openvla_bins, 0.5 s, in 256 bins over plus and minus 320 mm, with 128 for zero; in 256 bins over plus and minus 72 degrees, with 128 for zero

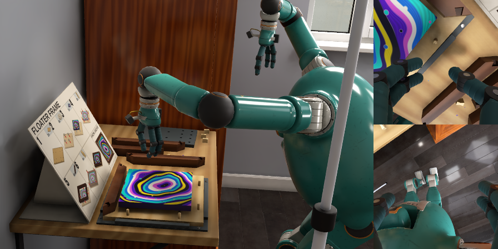R 293 -216 1839, -5 93 37, 49 -30 82, 113, tips 0 -65 145, 12 64 147, -12 65 146. L -123 80 1537, -6 93 35, -58 -32 75, 34, tips 0 26 145, 12 -25 147, -12 -25 147. Base. Camera 736, 5 -93 -36

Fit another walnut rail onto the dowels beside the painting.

128 128 128 128 128 128 227 128 128 128 128 128 128 128 128 128 147 127 164 125 180 149 68 128 128 128 128 128 128 128 128 128 128 128 128
